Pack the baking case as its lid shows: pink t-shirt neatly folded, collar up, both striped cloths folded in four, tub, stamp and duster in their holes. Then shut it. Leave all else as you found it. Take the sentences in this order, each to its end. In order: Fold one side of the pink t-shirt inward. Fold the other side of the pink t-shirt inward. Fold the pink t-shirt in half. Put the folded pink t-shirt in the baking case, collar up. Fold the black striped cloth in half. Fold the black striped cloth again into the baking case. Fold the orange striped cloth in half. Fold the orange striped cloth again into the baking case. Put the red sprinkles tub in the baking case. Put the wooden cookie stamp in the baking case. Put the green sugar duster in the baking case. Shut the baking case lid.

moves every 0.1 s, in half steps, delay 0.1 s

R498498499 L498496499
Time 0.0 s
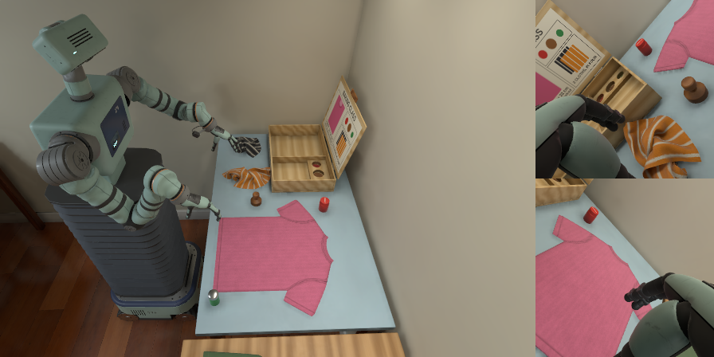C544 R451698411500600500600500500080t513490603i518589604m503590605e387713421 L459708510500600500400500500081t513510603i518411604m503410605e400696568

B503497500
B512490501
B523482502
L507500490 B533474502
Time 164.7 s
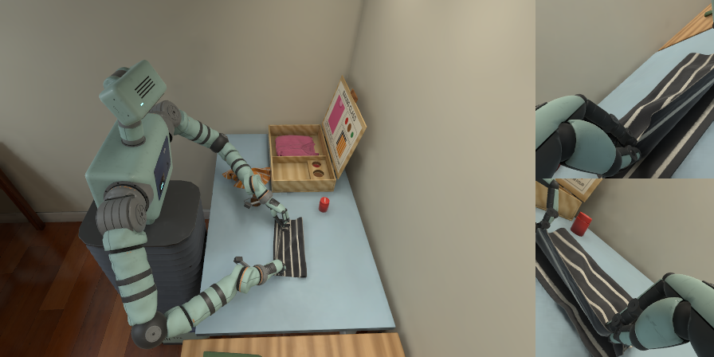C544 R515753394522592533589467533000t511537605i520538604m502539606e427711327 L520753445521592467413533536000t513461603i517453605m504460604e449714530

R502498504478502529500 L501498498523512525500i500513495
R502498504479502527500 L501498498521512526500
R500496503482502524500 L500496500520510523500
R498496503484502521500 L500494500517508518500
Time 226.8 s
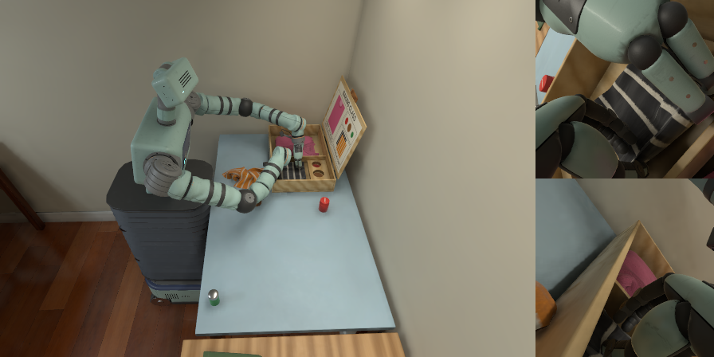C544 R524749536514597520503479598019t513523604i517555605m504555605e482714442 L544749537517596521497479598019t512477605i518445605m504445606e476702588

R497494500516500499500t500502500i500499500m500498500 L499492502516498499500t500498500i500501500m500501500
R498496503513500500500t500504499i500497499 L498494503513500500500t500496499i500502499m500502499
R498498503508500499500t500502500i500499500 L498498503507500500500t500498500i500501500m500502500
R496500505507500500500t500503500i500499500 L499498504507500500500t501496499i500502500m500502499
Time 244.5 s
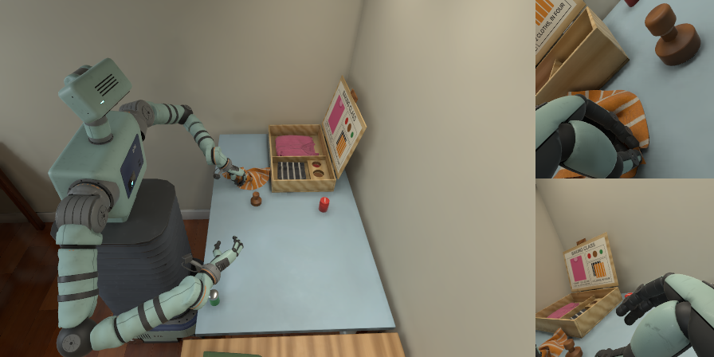C544 R472708393489534593597483517039t513513605i518565606m503565606e387703319 L472756506500600500402500482000t513464603i518453604m504453603e406698562

L497496500
L497490500
L497484500
L499480502
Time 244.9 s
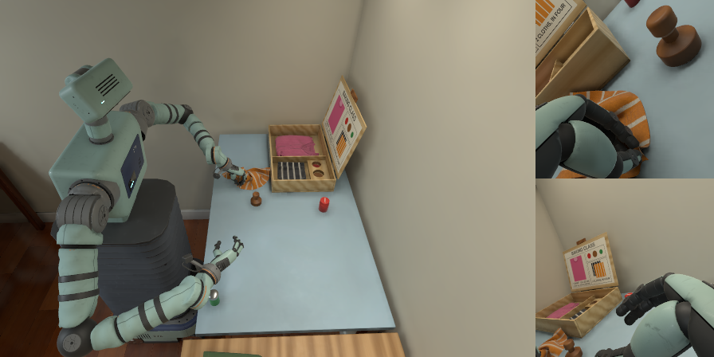C544 R472708393489534593597483517039t513513605i518565606m503565606e387703319 L472755506500600500402500482000t513464603i518452604m504453603e406697562

L499474502
L500468503
L502462504
L502460504
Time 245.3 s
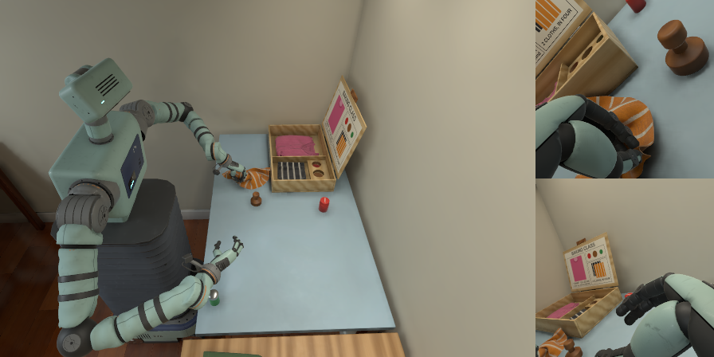C544 R472708393489534593597483517039t513513605i518565606m503565606e387703319 L472749506500600500402500482000t513464603i518452604m504454603e406695563

L502462504
L501466506
L499480504
hold
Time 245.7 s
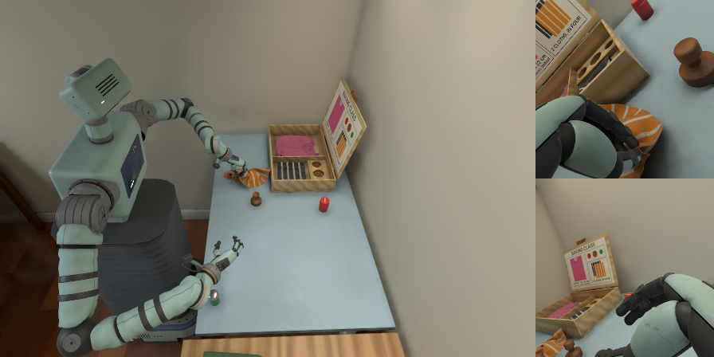C544 R472708393489534593597483517039t513513605i518565606m503565606e387703319 L473742507500600500402500482000t513464603i518452604m504454603e407691565

hold
L502484504497502498500
L504468508492504494500
L501460511490506493500
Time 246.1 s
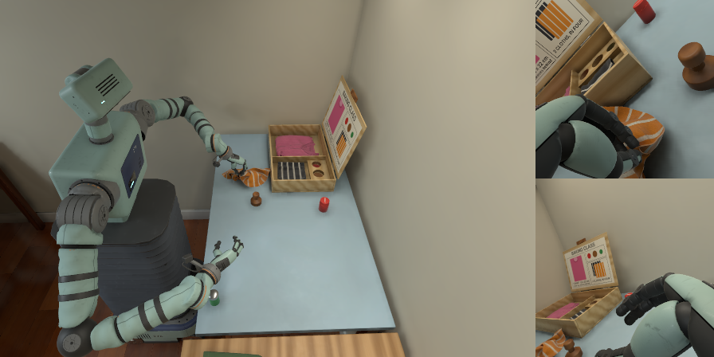C544 R472708393489534593597483517039t513513605i518565606m503565606e387703319 L473740508501600498401501483000t513464603i518452604m504454603e407689566

L501460511490506493500m500501500
L503456512489504491500
L505452514489504491500e483452519
L504450511489506491500i499508497
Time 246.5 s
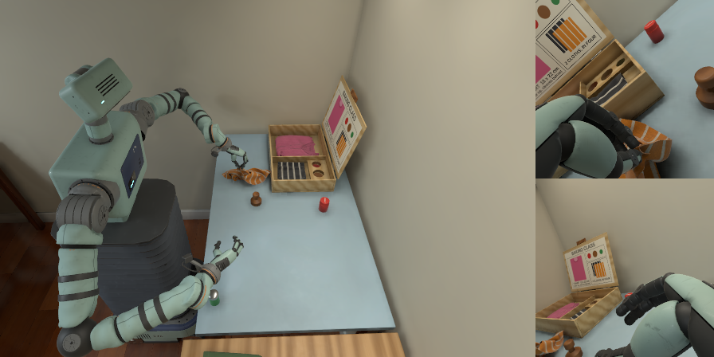C544 R472708393489534593597483517039t513513605i518565606m503565606e387703319 L474731510507599490401506487000t513464603i518452604m504453604e403681570

L503448510487506490500
L503444510486506489500
L502440507486508489500i500509497
L502438504486508489500
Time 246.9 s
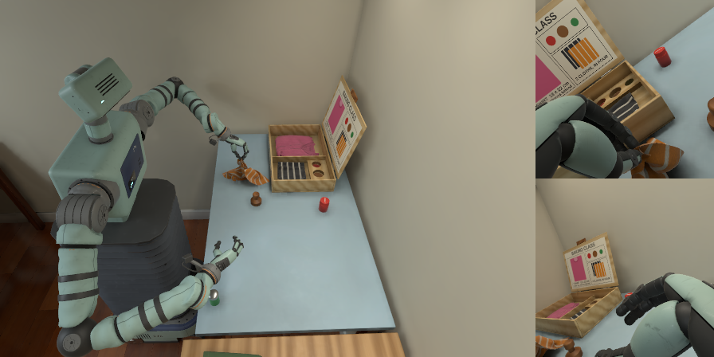C544 R472708393489534593597483517039t513513605i518565606m503565606e387703319 L476719512514597480401512491000t513464603i517452604m504453604e398670574

L503438502486510492500m500502499
L503434502485510493500
L502432501483510492500
L500430503484512491500
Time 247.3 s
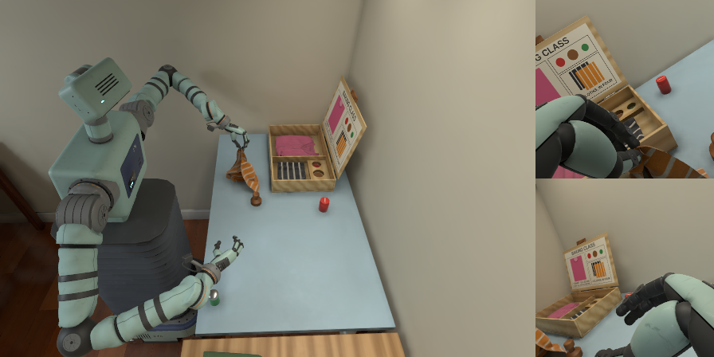C544 R472708393489534593597483517039t513513605i518565606m503565606e387703319 L477705512518593468402518496000t513464603i518453604m503454604e393656576

L500428503484512491500
L500428503483512492500
L502430501483512492500
L500428500485512493500
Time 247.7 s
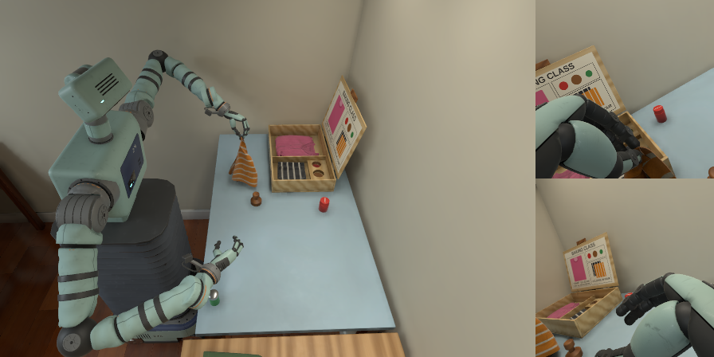C544 R472708393489534593597483517039t513513605i518565606m503565606e387703319 L477689513520587455403524503000t513464603i518453604m503454603e388639574

L502424501485512493500
L504418495485512493500
L503414487484512495500
L500416480485514496500
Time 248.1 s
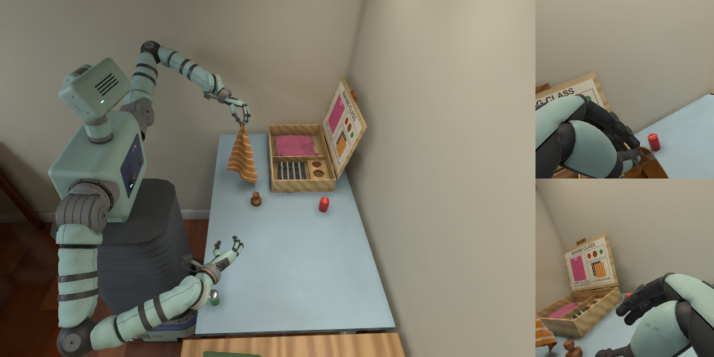C544 R472708393489534593597483517039t513513605i518565606m503565606e387703319 L478672511520581444405529508000t513464603i518453604m503454603e384629570

L499422474485516496500
L500436470485514496500
L501454466487512497500
L500472457491510498500
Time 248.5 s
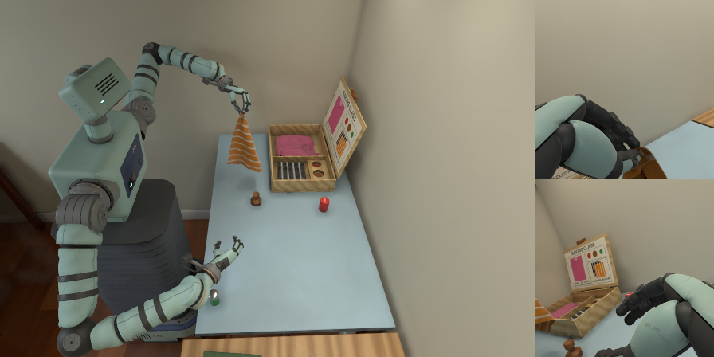C544 R472708393489534593597483517039t513513605i518565606m503565606e387703319 L479657505516574434407533515000t513464603i518453604m503454603e385631571

L502484448
L500488437498502499500
L499488429500502500500
L500490424500502500500
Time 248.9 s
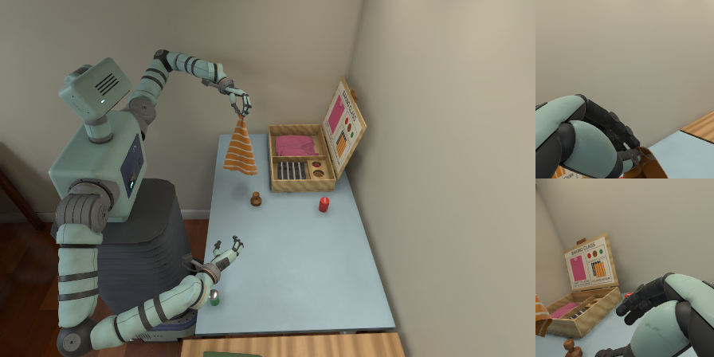C544 R472708393489534593597483517039t513513605i518565606m503565606e387703319 L479653493513572432408534518000t513464603i518453604m503454603e394639573

L501492423498502499500
L500494427498502499500
L503496434
L503498440
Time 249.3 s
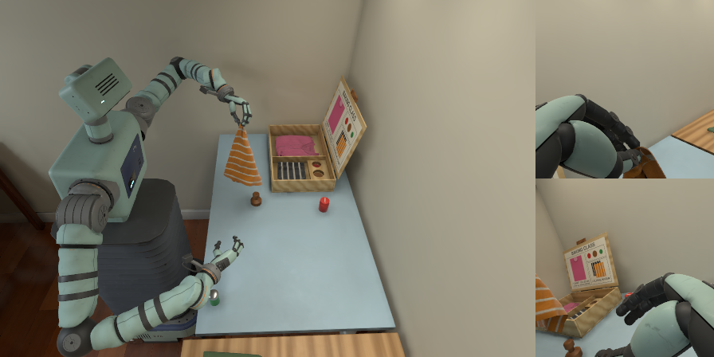C544 R472708393489534593597483517039t513513605i518565606m503565606e387703319 L480652476512572432408534519000t513464603i518453604m503454603e409645570

L505500444
L507502448500500500500
L509504449
L509504452
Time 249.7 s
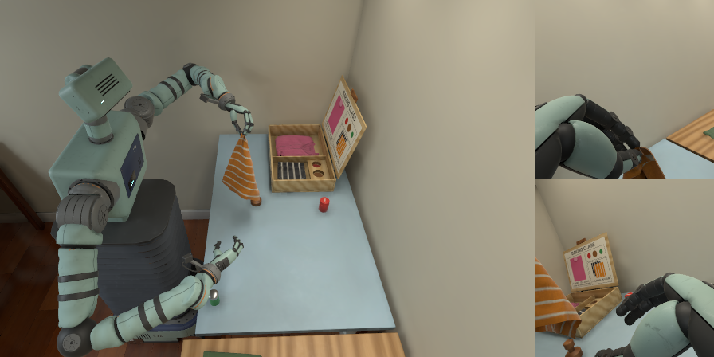C544 R472708393489534593597483517039t513513605i518565606m503565606e387703319 L483653464512572432408534520000t513464603i518453604m503454603e423649564

L511504456
L512504459
L511506463
L510506467
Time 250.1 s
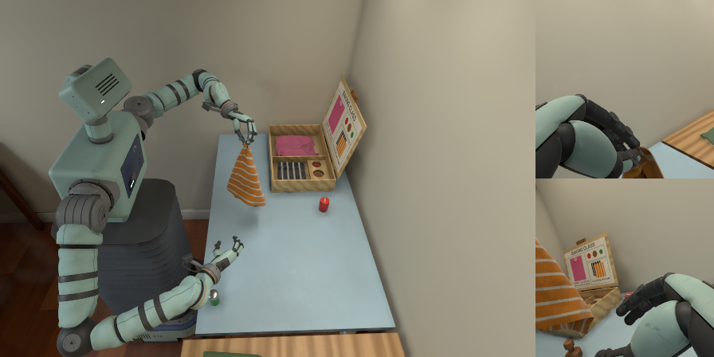C544 R472708393489534593597483517039t513513605i518565606m503565606e387703319 L486655454512572432408534520000t513464603i518453604m503454603e433652556

L508504470
L503500482
hold
hold
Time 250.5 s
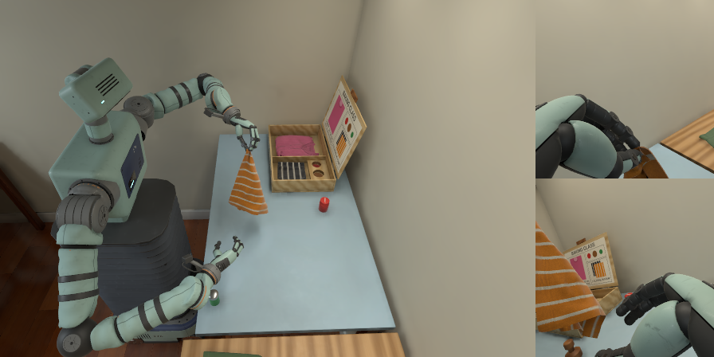C544 R472708393489534593597483517039t513513605i518565606m503565606e387703319 L488656448512572432408534520000t513464603i518453604m503454603e439654551

L498498503
hold
hold
hold
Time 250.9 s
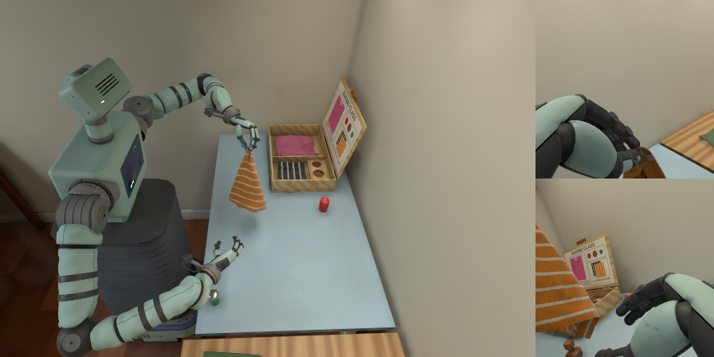C544 R472708393489534593597483517039t513513605i518565606m503565606e387703319 L488656449512572432408534519000t513464603i518453604m503454603e439654551

hold
hold
hold
hold
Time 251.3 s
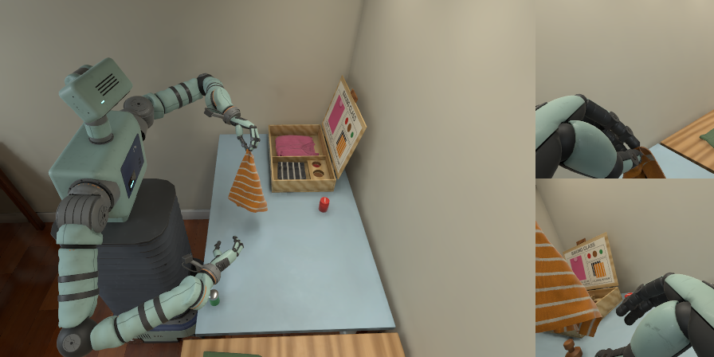C544 R472708393489534593597483517039t513513605i518565606m503565606e387703319 L488656448512572432408534519000t513464603i518453604m503454603e439654551

hold
hold
hold
hold
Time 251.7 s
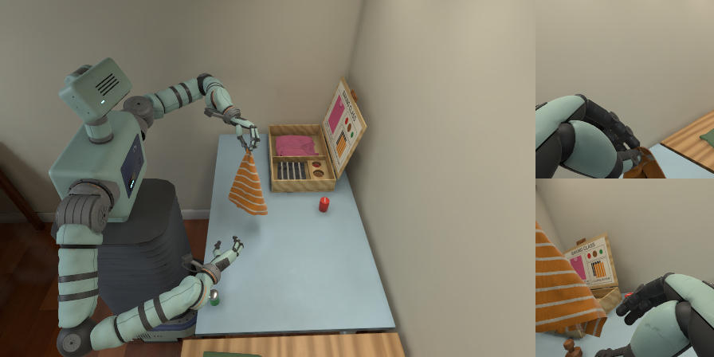C544 R472708393489534593597483517039t513513605i518565606m503565606e387703319 L488656449512572432408534519000t513464603i518453604m503454603e439654551

hold
hold
hold
hold
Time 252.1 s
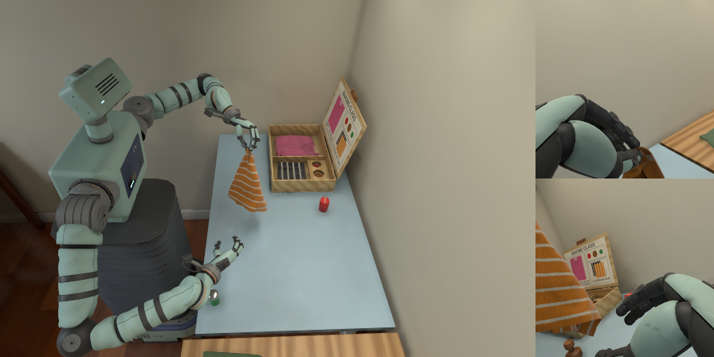C544 R472708393489534593597483517039t513513605i518565606m503565606e387703319 L488656449512572432408534519000t513464603i518453604m503454603e439654551

hold
hold
hold
hold
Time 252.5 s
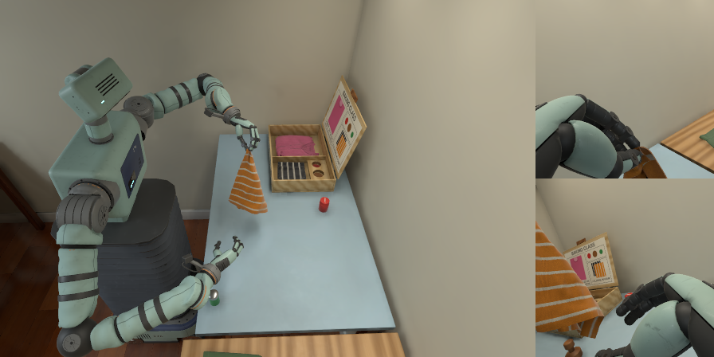C544 R472708393489534593597483517039t513513605i518565606m503565606e387703319 L488656449512572432408534519000t513464603i518453604m503454603e439654551

hold
hold
hold
hold
